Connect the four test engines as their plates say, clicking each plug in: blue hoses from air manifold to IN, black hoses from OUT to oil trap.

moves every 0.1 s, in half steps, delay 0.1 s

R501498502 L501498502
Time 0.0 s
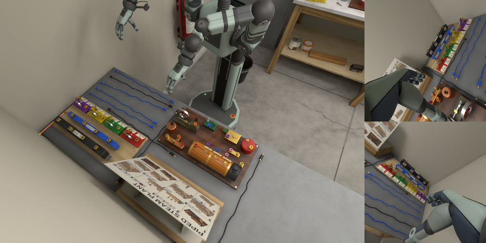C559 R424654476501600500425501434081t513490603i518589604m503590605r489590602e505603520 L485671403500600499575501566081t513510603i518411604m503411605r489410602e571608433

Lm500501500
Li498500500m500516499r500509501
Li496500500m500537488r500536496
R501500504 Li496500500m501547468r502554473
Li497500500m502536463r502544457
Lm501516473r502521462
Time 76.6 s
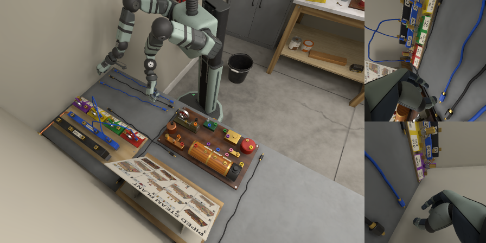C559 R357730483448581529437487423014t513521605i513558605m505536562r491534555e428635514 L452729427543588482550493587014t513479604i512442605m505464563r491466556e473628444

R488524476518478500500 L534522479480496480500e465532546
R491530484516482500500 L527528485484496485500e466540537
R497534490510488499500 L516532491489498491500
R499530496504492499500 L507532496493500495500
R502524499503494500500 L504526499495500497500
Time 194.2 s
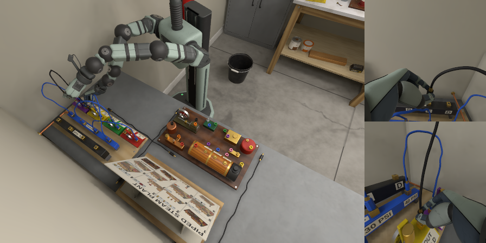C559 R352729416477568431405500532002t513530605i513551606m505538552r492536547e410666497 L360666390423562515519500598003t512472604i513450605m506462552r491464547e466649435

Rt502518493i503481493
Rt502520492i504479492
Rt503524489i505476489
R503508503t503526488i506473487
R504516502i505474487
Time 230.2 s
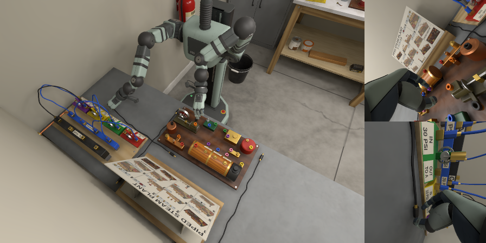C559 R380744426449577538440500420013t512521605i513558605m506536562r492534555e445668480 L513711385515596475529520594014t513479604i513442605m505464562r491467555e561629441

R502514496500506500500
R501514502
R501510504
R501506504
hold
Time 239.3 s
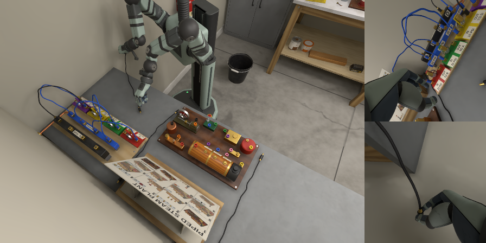C559 R388731535494576564400500491002t513529605i513550606m506538553r491537547e426635531 L436711407505596471560520577014t513479604i513442605m505464562r491467555e501629442

R515498474499494498500 B504494487
R513498478500496500500 B503495488
R511498482500496500500 B503496491
R510500487 B502497493
R508500491498498501500 B502497494
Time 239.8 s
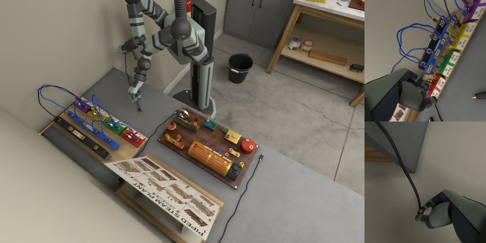C559 R388731535495577564400501491002t513529605i513550606m506538553r491537547e426635533 L427711412504596471564520574014t513479604i513442605m505464562r491467555e494629444

R505500493
hold
hold
hold
L501504504497502497500
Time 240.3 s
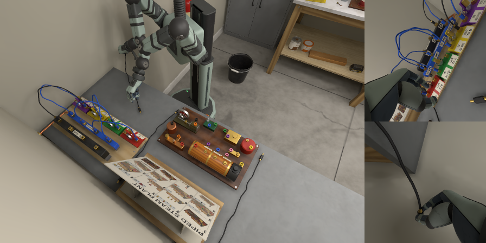C559 R388732535495577564400500491002t513529605i513550606m506538553r491537547e426635533 L425711413504596471565520574014t513479604i513442605m505464562r491467555e492629444

L498510510496506493500
L495518515492512488500
L494526518490516485500
L494534521487520479500
L493536522485522476500
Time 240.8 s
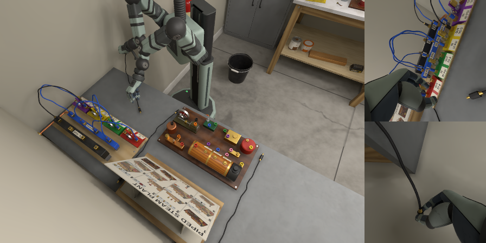C559 R388732535495577564400500491002t513529605i513550606m506538553r491537547e426636533 L424715415509593465572518567014t513479604i513442605m505464562r491467555e487630446

L492538525485524476500
L491540526485524476500
L492542525486522475500
L494544524486520478500
L496546520489518481500
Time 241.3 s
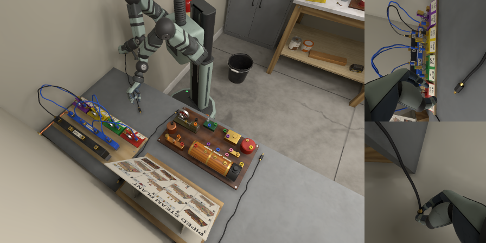C559 R388732535495577564400500491002t513529605i513550606m506538553r491537547e426635533 L422726421520584450587508548014t513479604i513442605m505464562r491467555e474634453

L497546515491514484500
L498542510495510491500
L501538504496506495500
L501526502
L501516502
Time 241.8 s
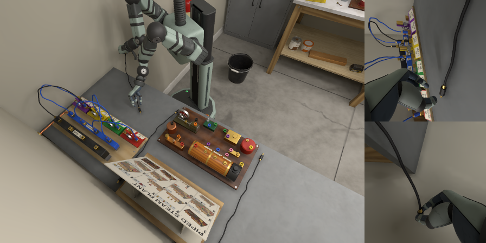C559 R388732535495577564400500491002t513529605i513550606m506538553r491537547e426635533 L421738424524577441593500537014t513479604i513442605m505464562r491467555e463641457

hold
L503502500
hold
hold
L504506499500502500500
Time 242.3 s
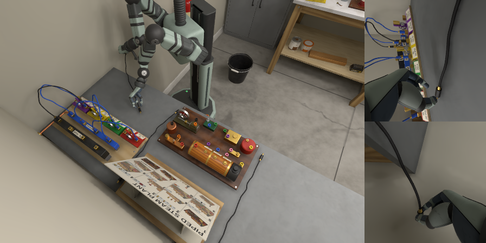C559 R388732535495577564400500491002t513529605i513550606m506538553r491537547e426635533 L421740424524577441593500537014t513479604i513442605m505464562r491467555e461643457

L507514496500504500500
L506520495500504500500
L505524496
L502520499500502500500
L501516502
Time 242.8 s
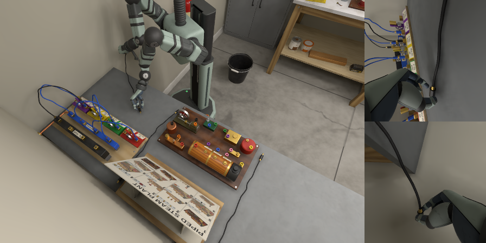C559 R388732535495577564400500491002t513529605i513550606m506538553r491537547e426635533 L422745422523577440594500535014t513479604i513442605m505464562r491467555e460646456

hold
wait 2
Li500502500
L501502502t500496500i500505500
hold
L504502502i501506500
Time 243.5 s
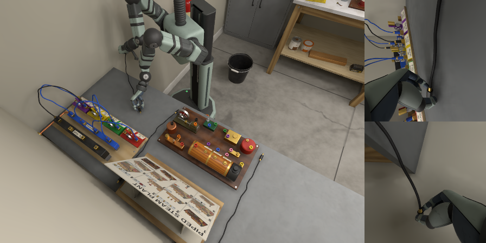C559 R388732535495577564400500491002t513529605i513550606m506538553r491537547e426635533 L421746422522577440594500535013t512479604i512443606m505464562r491467555e459647456

Lt500497500i501507499
Lt500497500i501508499
Lt500497500i501508499
Lt500497500i501507499
Lt500497500i501508499
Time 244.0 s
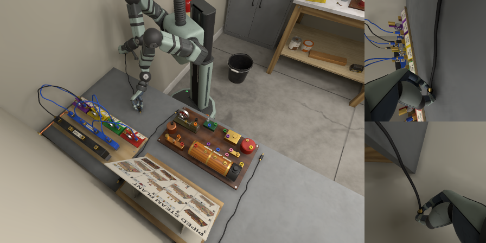C559 R388732535495577564400500491002t513529605i513550606m506538553r491537547e426635533 L421746422522577439594501535006t513473604i513447606m505464562r491467555e459647456

Rt501514495 L504504502t500501500
Lt501492498i502512496m500500499
Lt502483493i504520491m500500497r500500498
Lt503475489i505526487
Lt503477490m500500497r500500497
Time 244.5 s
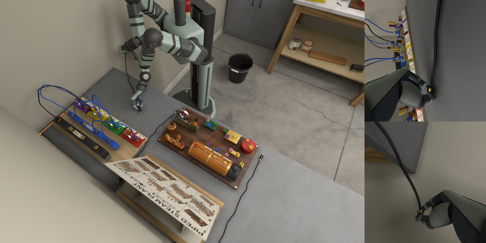C559 R388732535495577564400500491002t512529605i513550606m506538553r491537547e426635533 L421746422522576439594501535002t513471604i515450606m505463560r491467554e459647456

Lm500500497
Lr500500498
Lm500500497r500500498
hold
Lm500500498r500500498
L504504502m500500498r500499498
hold
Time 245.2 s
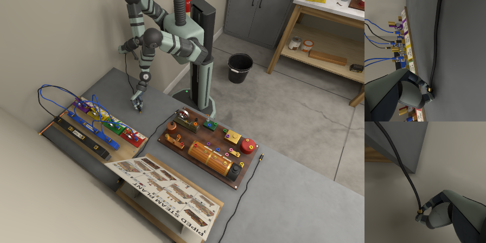C559 R388732535495577564400500491002t512529605i513550606m506538553r491537547e426635533 L421746422522576439594501535001t512470604i513450606m505463555r491466549e459647456

hold
R503492500 L504498502m500499498r500499498e504500489
R503484497497500500500 L504488505504498502500
R502474496493500501500 L504474502505496506500t504481492i504522490
R500468494489502502500 L503462500505492509500t503488496i502515494r500499499
R498468489484502500500 L506456495506490513500t502491497i502512496
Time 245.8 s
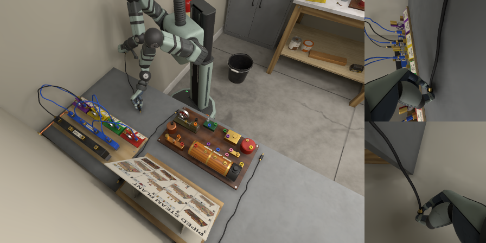C559 R388729534494578562400500491002t512529605i513550606m506538553r491537547e427633536 L422744423521578442593501536002t513471604i513450606m505462553r491465547e461645454

R492472481480502501500 L512454487510488518500
R485484470474502501500 L519456476514484522500
R480494464472502501500 L522460468516482525500
R477500464470502502500 L524464464518480527500
R479502463470504502500 L525466465518480527500
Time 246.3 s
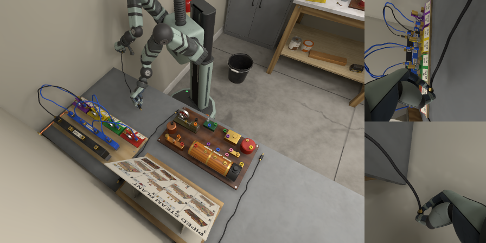C559 R385723527495589545400497493002t512529605i513550606m506538553r491537547e427629545 L425733418514587453587512548003t514472604i514450606m505462552r491464546e474636447

R477500461469504503500 L524462466518480527500
R476496460469502503500 L521462469515482527500
R475490458469502500500 L518460474516480528500
R474482454469502500500 L511458480518480527500
R473474450469502503500t503514495 L507456486516480525500
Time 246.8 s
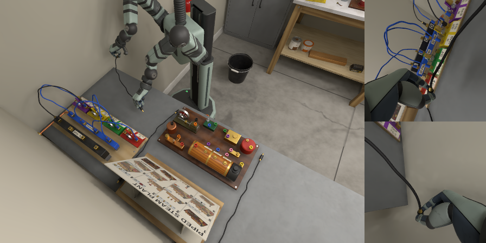C559 R378723515494598518400494498002t512529605i513550606m506538553r491537547e422630551 L430723410497595469572523566003t514472604i514450606m505462552r491464546e494633437

R472466445469502503500 L502454490515480527500
R470464444470504502500 L500452494516482528500e548502488
R470464444470502502500 L499452496518482527500e545504488
R472464443467502502500 L498448494518480527500
R476464441467502502500 L498444494515480527500
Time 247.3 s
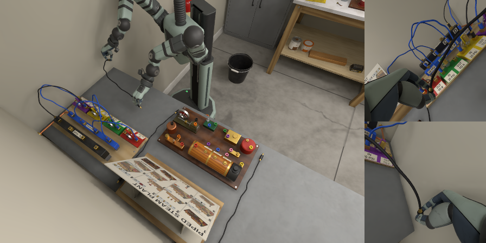C559 R369715499492599490400492502002t513529605i513550606m506538553r491537547e419631555 L429711407477596484552526581003t514472604i514450606m505462552r491464546e508632433

R479466439470502502500 L496434495516480528500e537502497
R484466438470504502500 L495428497518482527500e538514483
R489464435467504502500 L495420494518480527500e532524473
R494466434469502503500 L493416492516480525500e522528471
R492466433469502503500 L493412495515480527500e512524474
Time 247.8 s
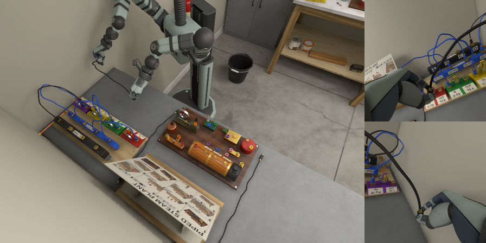C559 R364705481490592463401492508002t513529605i513550606m506538553r491537547e416633554 L427693406456590493530522593003t514472604i514450606m505462552r491464546e519634430

R492468436470502502500 L492414497515482527500e507510489
R495470441472502501500 L492420497515482524500
R497474453477502501500 L493432501513486521500
R497480469483502502500 L497452503507490515500
R499488480489500502500 L498470501505494509500
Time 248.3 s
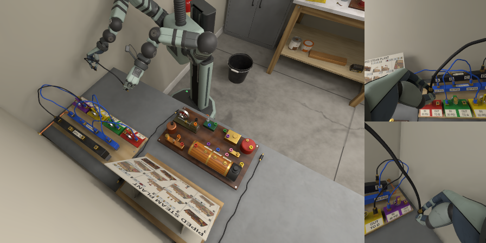C559 R361697463487580441401493512002t513529605i513550606m506538553r491537547e414636549 L424672404438578497510512599003t514472604i514450606m505462552r491464546e521636429

R499494490493500501500 L498484501502496506500
hold
hold
hold
hold
hold
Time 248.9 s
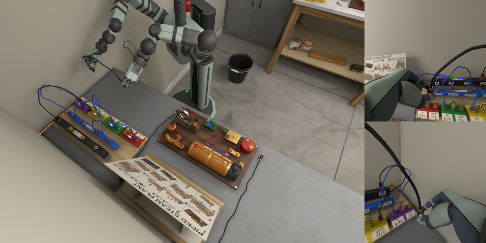C559 R361695460486576436401493513002t513529605i513550606m506538553r491537547e414637547 L424667404434575496506510599003t514472604i514450606m505462552r491464546e522635430

R501498504
R501498507 L501498504
hold
L500498506
hold
hold
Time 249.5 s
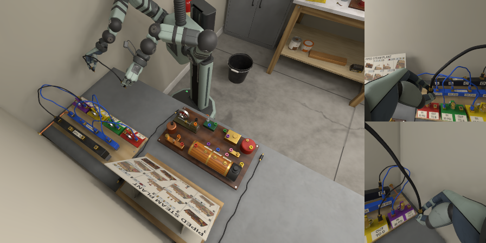C559 R361695460486576436401493513002t513529605i513550606m506538553r491537547e414636548 L424667404434575496506510599003t514472604i514450606m505462552r491464546e521635430

hold
B502503497
B509511486
B520523472
L499504493502500499500 B528533460
B532538455
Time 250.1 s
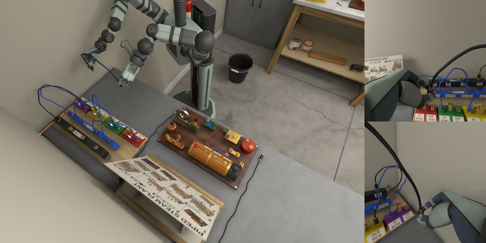C559 R358694462483575436402493517002t513529605i513550606m506538553r491537547e413637545 L418666403434575499510511599003t514472604i514450606m505462552r491464546e516635423

B530536457
R504496505500500500500 B524529466
B513516481
hold
hold
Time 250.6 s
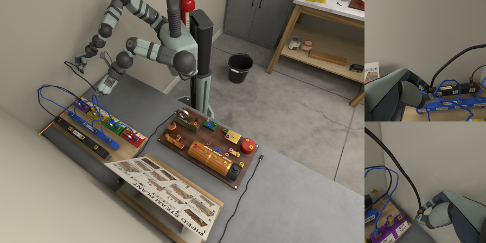C559 R344696458476576440405493530002t513529605i513550606m506538553r491537547e412636537 L396668391435576509523509597003t514472604i514450606m505462552r491464546e498635401

hold
L499502496
hold
hold
hold
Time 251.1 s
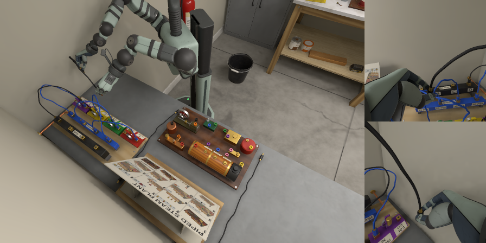C559 R345695460476576440405493530002t513529605i513550606m506538553r491537547e412637536 L397668393435576508523510597003t514472604i514450606m505462552r491464546e497635402

Lt502489497
hold
hold
hold
hold
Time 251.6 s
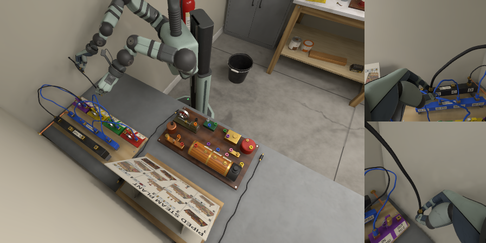C559 R345695460475576440405493530002t513529605i513550606m506538553r491537547e412636536 L397667393435575508523510597003t514472604i514450606m505462552r491464546e498635402

R493502495497500500500 L501494502501498502500
R485506486494500502500 L498490501504496505500
R476510478493500504500 L485490497505494506500
R471512472491500502500 L465490490507494508500
R468512469490500501500 L441492480507494508500
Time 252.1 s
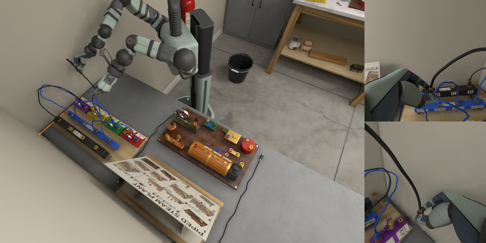C559 R342697456475574437405493530002t513529605i513550606m506538553r491537547e410639534 L396666392433574508521508598003t514472604i514450606m505462552r491464546e496635402

R470512471491502502500 L423494474507494508500
R474510475491502502500 L407496469505494506500
R477508480491500502500 L402498465502496506500t502487496
R480508483494500502500 L400500467502496506500t502485494i502515494
R482508482494500502500 L400500467504496505500t502482493i502518493
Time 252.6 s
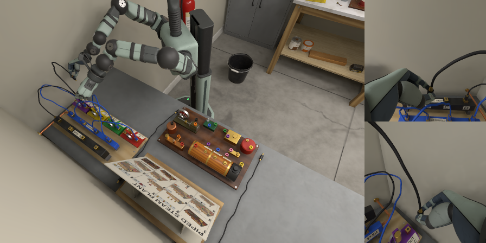C559 R333700448473568432405494531002t513529605i513550606m506538553r491537547e406646528 L374665384428569509515504599003t514472604i514450606m505462552r491464546e478635406

R483508480494500502500 L402502465504496505500t503480492i503520491
R482510482494500502500 L408508466502496506500t502479491i504522490
R483514480496500501500 L424522473502496506500t503477489i505524488
R484522482496500501500 L445540479502496506500
R489530484496500501500 L470560486t502480491i504522490
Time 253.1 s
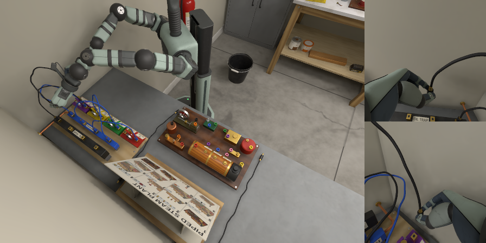C559 R328703442472565429405494531002t513529605i513550606m506538553r491537547e404652522 L348668376426566509512501599002t514471604i514450606m505462552r491464546e452645415

R490534482 L488576492503498503500t501487496i502514495
R490538485 L497586497503498503500t501490497i502511496
R491540484498500501500 L502586499
R492538488 L503574500
R495532494497500500500 L501558502
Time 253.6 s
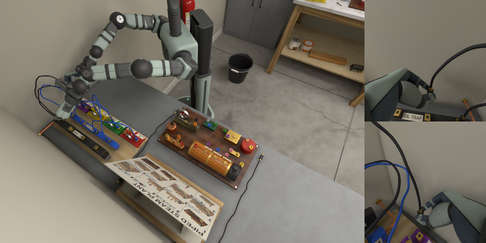C559 R324713437472563428405494532002t513529605i513550606m506538553r491537547e401661517 L343688373424565508510499599003t514472604i513451606m505462552r491464546e449653410

R499520498 L501536502
R501512502 L503520503
hold
L503500503
L503498503
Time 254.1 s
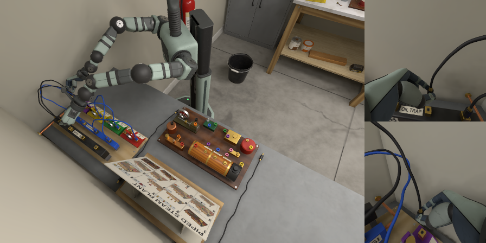C559 R323719436472562427405494532002t513529605i513550606m506538553r491537547e400665515 L342698372424565508510499599003t514472604i513451605m505462552r491464546e449657407

hold
R500502503 L503502503500498503500
R500524503503500497500 L505522503497500505500
R500544503506500498500 L505544503492500507500
R501540502506500498500 L504544502492500507500
R501524502 L503528503495500507500
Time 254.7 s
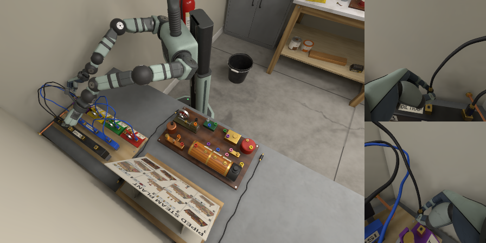C559 R323724436473564428405495532002t513529605i513550606m506538553r491537547e400668513 L343703372422562506510502600003t514472604i513451605m505462552r491464546e449658405

R504512505 L504510505
L504502505t500488496
hold
R500498503
hold
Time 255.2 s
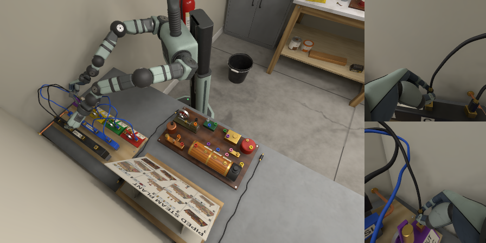C559 R323727436473565429405495532002t513529605i513550606m506538553r491537547e399670513 L343707373420560505510504599003t513472604i513450606m505462552r491464546e449660404

hold
hold
hold
R503496503
R503496503 L503496503
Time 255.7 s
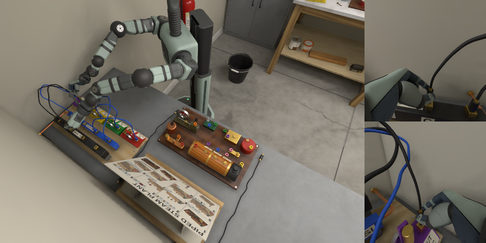C559 R323727436473565429405495531002t513529605i513550606m506538553r491537547e399670513 L343707372420560505510504599003t513472604i513450606m505462552r491464546e449660404

hold
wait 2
R504500505 L501500504
R504502505 L502502506
R503510503 L502508506
R503514503 L503512503
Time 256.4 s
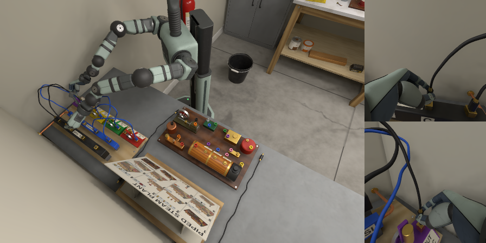C559 R323728436473565429405495532002t513529605i513550606m506538553r491537547e399670513 L343707373420560505510504599003t513472604i513450606m505462552r491464546e449660404

R503510503 L501510502
Rt501515495i503485495
Rt500518494i503482493 Lt501486495i502514495
Rt501520493i504480492 Lt502484494i503516494
Rt501522491i504477490 Lt502481493i503518493
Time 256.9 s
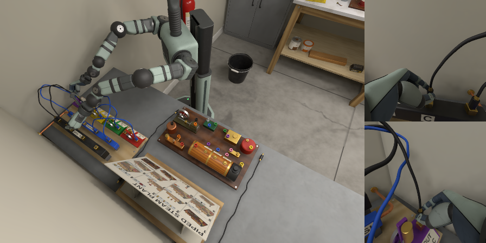C559 R323729436473565429405495532002t514530605i513551606m506538553r491537547e399671513 L343709373420560505510504599003t513472604i513450606m505462552r491464546e449661404

Rt502524489i505475488 Lt502479492i503521491
Rt502526488i506473487 Lt502477490i503523489
Lt502477489i504525488
hold
hold
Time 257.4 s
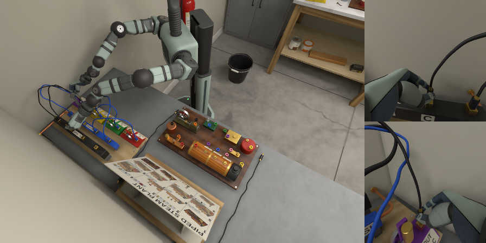C559 R323729436473565429405495532001t514530605i513550606m506538553r491537547e399671513 L343709373420560505510504599002t514470604i514450606m505462552r491464546e449661404

hold
R501496502 L500508503
R501490502 L500514503
R498490501t501523490i505475489 L501516502
Rt500516494i503482493 L501516502
